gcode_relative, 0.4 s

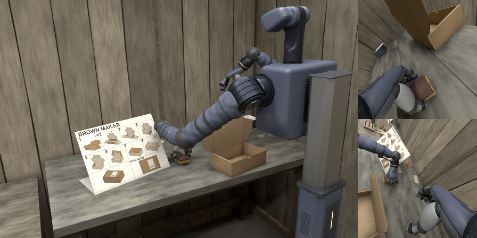R 501 -100 1162, 0 0 -100, 77 64 0, 76, tips 15 1 124, 21 92 126, 4 92 125, -13 93 122, -27 91 109. L 568 190 828, 0 -1 -100, 16 99 -1, 50, tips 16 -11 124, 21 -76 125, 4 -76 126, -12 -75 121, -27 -85 109. Base. Camera -720 1013 1522, 81 -51 -30, -54 -84 -4

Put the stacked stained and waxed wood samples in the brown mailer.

T2 G91 G1 X-50.9 Y29.8 Z54.5 A0.1 B0.1 C1.4 S35.2
T2 M100 (little) 0.1 1.3 0.0
